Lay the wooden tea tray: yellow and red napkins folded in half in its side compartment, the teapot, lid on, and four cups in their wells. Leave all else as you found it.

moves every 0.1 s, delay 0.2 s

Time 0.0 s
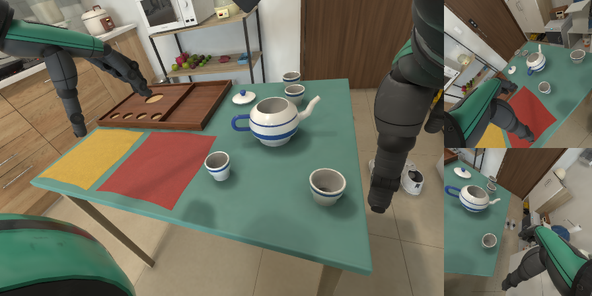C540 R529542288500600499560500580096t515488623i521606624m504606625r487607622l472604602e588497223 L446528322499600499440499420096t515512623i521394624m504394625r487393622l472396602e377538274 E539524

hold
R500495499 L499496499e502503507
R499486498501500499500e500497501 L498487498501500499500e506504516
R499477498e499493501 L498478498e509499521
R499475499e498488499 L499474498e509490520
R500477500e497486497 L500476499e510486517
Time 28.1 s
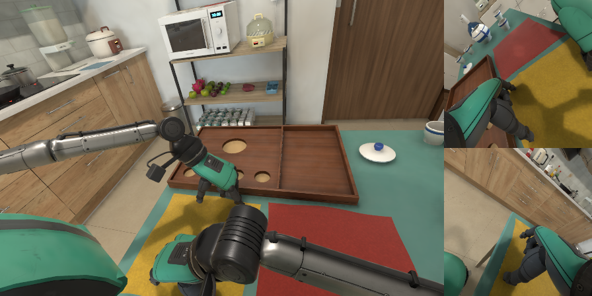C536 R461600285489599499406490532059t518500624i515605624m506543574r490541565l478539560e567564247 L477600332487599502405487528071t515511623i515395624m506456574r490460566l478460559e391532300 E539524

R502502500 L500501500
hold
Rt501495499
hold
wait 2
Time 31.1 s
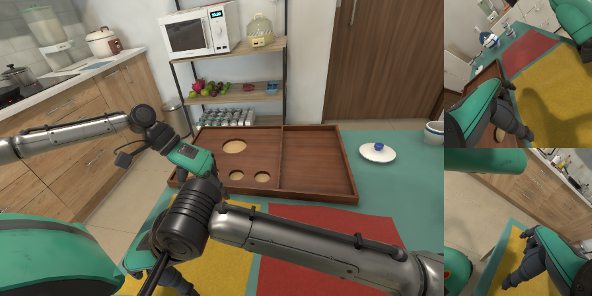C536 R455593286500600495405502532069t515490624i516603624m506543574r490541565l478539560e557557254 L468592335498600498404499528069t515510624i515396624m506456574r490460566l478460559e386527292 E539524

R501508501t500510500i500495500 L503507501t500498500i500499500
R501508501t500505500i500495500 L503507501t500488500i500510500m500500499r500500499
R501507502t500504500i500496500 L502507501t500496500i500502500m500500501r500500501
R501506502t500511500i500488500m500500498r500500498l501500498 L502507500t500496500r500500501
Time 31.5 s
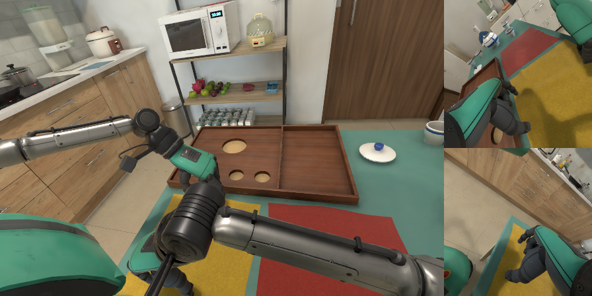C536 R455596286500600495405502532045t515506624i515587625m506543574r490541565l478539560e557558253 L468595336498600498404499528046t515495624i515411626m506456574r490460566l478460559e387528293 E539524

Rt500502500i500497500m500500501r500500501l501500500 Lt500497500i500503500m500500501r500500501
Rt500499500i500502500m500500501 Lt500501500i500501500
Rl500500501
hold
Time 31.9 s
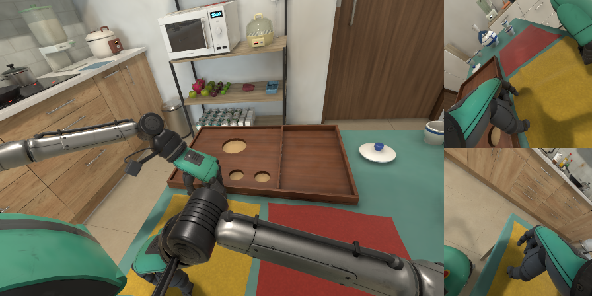C536 R455598287500600495405502532032t515514625i515579625m506543573r490541565l479539559e557559253 L469598336498600498404499528039t515490625i515415626m506456575r490460567l478460559e387528294 E539524

R500501499 L500501500
R500505500 L500504500
R500509500 L500508500
R501510500e501501499 L500510500
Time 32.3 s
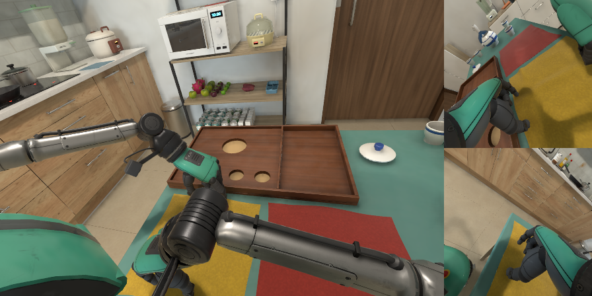C536 R455598287500600495405502532039t515510625i515584625m506543574r490541566l479539560e557559253 L469598336498600498404499528039t515491625i515416626m506456575r490460567l478460559e387528294 E539524

R500509499 L500510500
R500506499
R501506500i500501500 L499506500i500499500
hold
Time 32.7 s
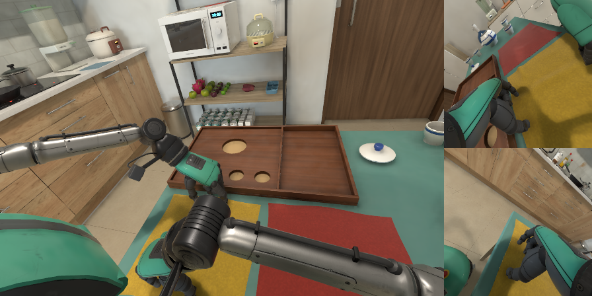C536 R455601287500600495405501532039t515510625i515583625m506543574r490541566l479539560e557560253 L470601336499600498404499528039t515491625i515417626m506456575r490460567l478460559e388529295 E539524

Li500498500
Rt501503500i500497500 Lt500498500i500502500
Rt500509500i500491500 Lt500492500i500508500
Rt500512500i500487500 Lt500488500i500512500
Rt501507500 Li500512500
Rt501499500 Lt501497500i501504500r500500499
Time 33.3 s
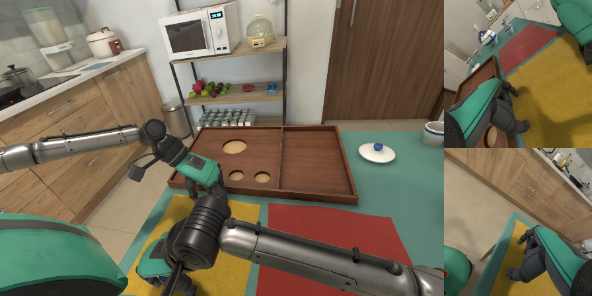C536 R455601287500600495405501532039t514510624i515584625m506543574r490541566l479539560e557560253 L470601337499600499404499528039t515491624i515417625m506456575r490460567l478460559e388529296 E539524

Ri501488500 L498506502500499501500t501489498i502514498m500500497r500500497l501500499
Ri501487500 Lt502481497i503523496l501500497
Ri501490500 Lt502478496i503526495m500500497r500500497
Rt501510499i502490498m500500499r500500499l500500499 Lt502481496i503525495m500500497r500500497
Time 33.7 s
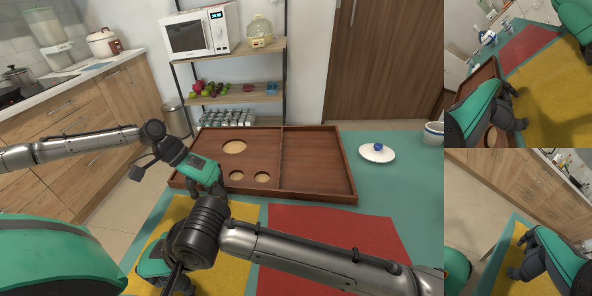C536 R455601287499600496405501532036t514511624i514579626m506543574r490541566l479539560e557560253 L470601336499600499404500528034t515486624i515419625m506456574r490460566l478460559e388529296 E539524

Rt502520498i503480496m500500497r500500497l500500497 Lt501487497i502520495m500500497r500500497l501500498
Rt502527495i504473493l501500497 Lt500489498i501513497m500500497r500500497l501499498
Rt502525496m500500497r500500497 Lt501489497i501508498m500500497r500500497l500499498
Rt502525495i502487496m500500497r500500497l501501497 Lt501489497i501506499m500500497l500500498
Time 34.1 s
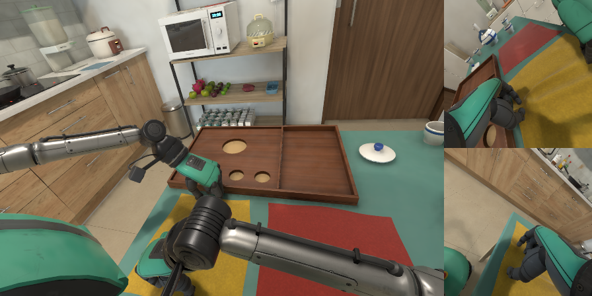C536 R455601287499600496405500532031t515513624i515575625m506543573r490541565l479539559e558560253 L469602337499600499404499527000t516465621i518445621m506456570r490460562l479460556e388529295 E539524

Rt501521496i500493499m500500497 Lt500491498i500505499m500500497r500499497l500500498
Rt501518496m500500497r500500497 L500503500500501500500t500495500i500501501m500500497l500499498
Rt501515496i501494498m500500497r500500497l500500498 Lt499498500i499499501m500500497
Rt500509498i501493498m500500497l500500498 Lt499500501i499498502m500499498r500499499l500499499
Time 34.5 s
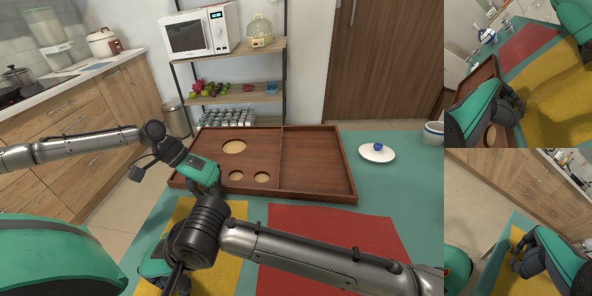C536 R456602287501600495405502533002t516530622i518551620m507543569r490541561l479540555e557560253 L469602337498600499404498527000t516463622i517448621m507456566r490460559l479460553e388529295 E539524

R500503501t500506499i501495499m500500497r500501497l500501498 Lt499501501i499497502m500499500r500498499
Rt499502501i499498501m500500497 Lt499502501i499496502m500500502r500499501l500500501
Rt499499501i499501501m500501498l500501499 Lt499502501m500500503r500500502l501501502
Rt499498501i499502501r499501499l500501499 Lt499503501m500501504r500501504l501501503
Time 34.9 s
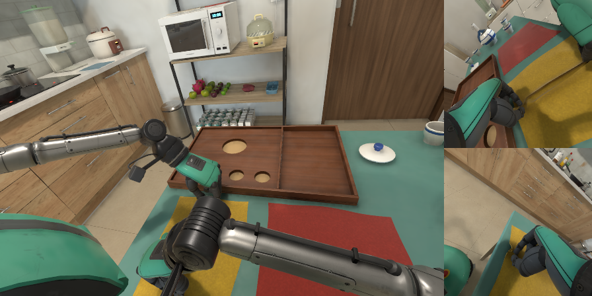C536 R455602287500600495405502532000t517537621i517552622m507544565r490541558l479540553e557560253 L469602337498600499404498528000t516463622i517447623m507456563r490458557l478458551e388529296 E539524

Rt499498501i500502501m500501501r499501500l500501500 Lm500500504l501501503
Rt499497502i499503502m500500502r500500501l500500502 Li499495502m500500504r500501503l500501503
Rt499496502i499504502m500499503r500500503l501499503 Lt499504501r500501503
Rt499495501m500499504r500499504l501498503 Lt499503501m500500503l500501502
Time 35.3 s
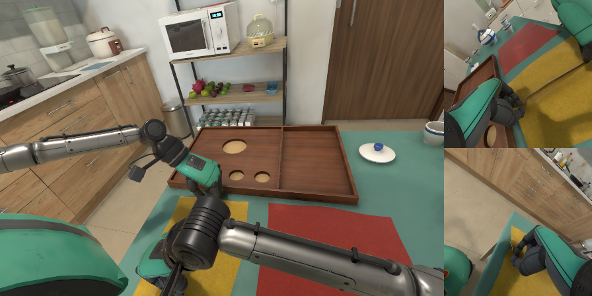C536 R455602287500600495405502532000t516536622i517553623m507545564r490542557l478542551e557560253 L469602337498600499404498528000t516463623i517447623m507456568r490459560l479460554e388529296 E539524

Rt498496501i499504502m500499504l501499503 Lt500498500i500500501
Rm500500504r500499503 Lt500492498i501506498m500500499r499499499l500500499
Rt499497501l500500502 Lt501485495i502512495m500500497r500500497l501499498
Rm499500502r500500502
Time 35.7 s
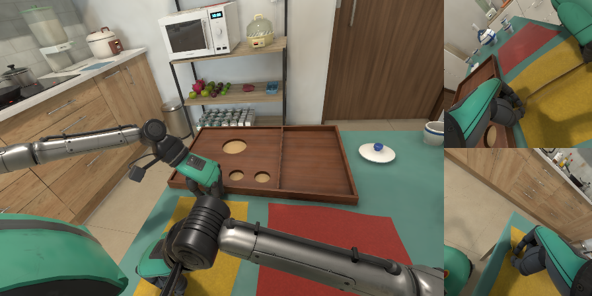C536 R455602287500600495405501532000t516534623i517553623m507543568r490541561l479540555e557560253 L469602337498600499404498528000t516464623i517448624m507456571r491460563l479461557e388529296 E539524

Rr500500502l500499502 Lt501485495m500500497r500500497l501499498
Rm500500502 Li502512495m500500497r500500497l500500498
L500504501m500500497l500500498
L500503501t501485495m500500497r500499498l500500498
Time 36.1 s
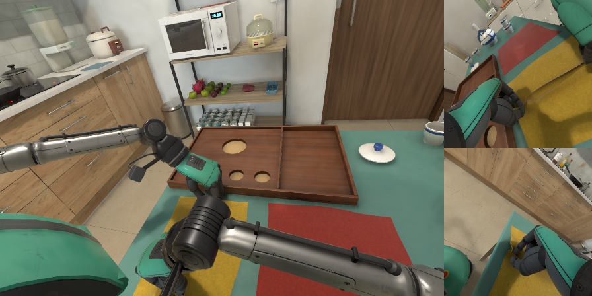C536 R455601287500600495405501532000t516533623i517552624m506543571r490541563l479540557e557560253 L469601337498600499404498528000t516463623i517448623m507456568r490460560l479460555e388529296 E539524

L500500501m500500497l500499498
L500497501r499499498
L500494501t501485494i502513494m500499498r499499499
R501505500 L500492500l500499499
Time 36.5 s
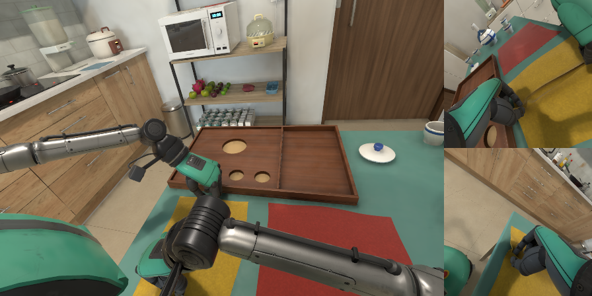C536 R455601287500600495405501532000t516533623i517552624m507543573r490540564l479539558e557560253 L469601336498600499404498528000t516463623i517448624m507456565r490459558l479460552e388529295 E539524

Rr500500501 L500492500r500498499
L500494500
L500496501
hold
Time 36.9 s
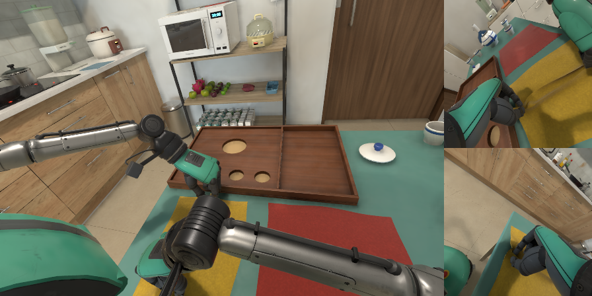C536 R455601287500600495405501532000t516533623i517552624m507543573r490540564l479539558e557560253 L469598336498600499404498528000t516462623i517448624m507455563r490458556l478458551e387528295 E539524

L500500500
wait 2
Ri499505502
Rt499492501i499511502m500500501l500500501
Rt499483502i498523503r500500501
Rt499478501i498531502m500500501
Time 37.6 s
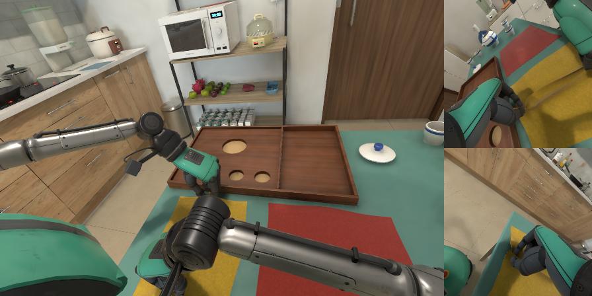C536 R455601287500600495405501532000t516533623i517552624m507543573r490540565l479539558e557560253 L469597336498600499404498528000t516462623i517448624m507455563r490457556l478458551e387528294 E539524

Rt499477501i499529501
Rt499478500i499528500
Rt499483499i499525499
Rt499487499i499522499
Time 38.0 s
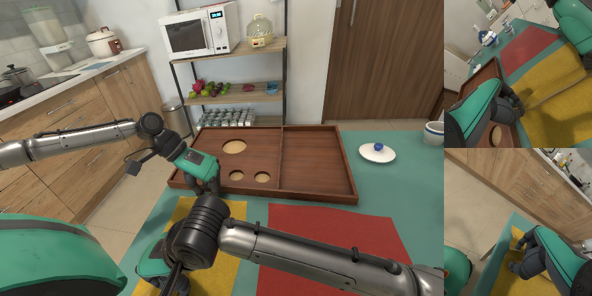C536 R455601287500600495405501532023t515519624i516570625m507543574r490540566l478539559e557560253 L469597336498600499404498528000t516462623i517448624m507455563r490457556l478458551e387528294 E539524

Rt500494499i499521498
Rt500504500i499518498
Rt501506501i500498501
Rt501514501i501481501m500500498r500500498l501500499
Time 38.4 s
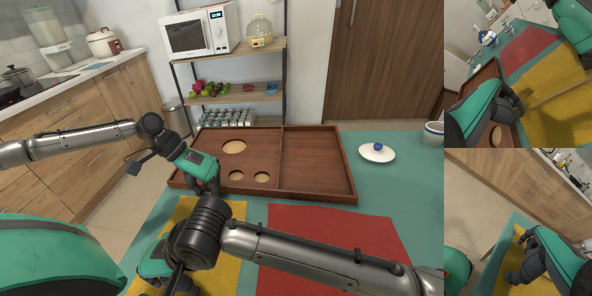C536 R456601287499600495405501532048t514501624i515584624m507543574r490540566l478539559e557560253 L469597336498600499404498528000t516462623i517448624m507455563r490457556l478458551e387528294 E539524

Rt501526499i502466498m500500497r500500497l501500497
Rt502538495i504456492m500500497
Rt502534493i504462490m500500497r500500497l501500497
Rt502527495i502484496m500500497r500500497l501501498
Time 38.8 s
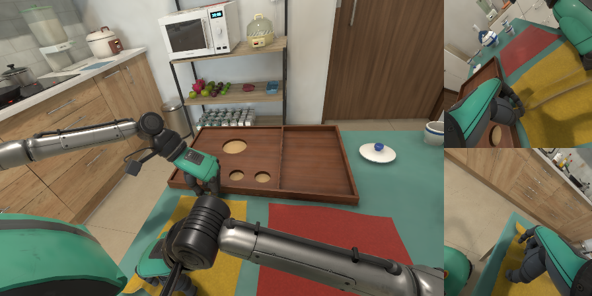C536 R455601287499600495405501532038t515509624i515582625m507544572r490540564l479539558e557560253 L469597336498600499404498528000t516462623i517448624m507455563r490457556l478458551e387528294 E539524

Rt501513497i500498502m500500497l501501498
Rt500502501i499505505m500500497r500500497l500500498
Rt500500501i499506504m500500497l500500498
Rt500498501i499506503m500500497r500501497l500500498
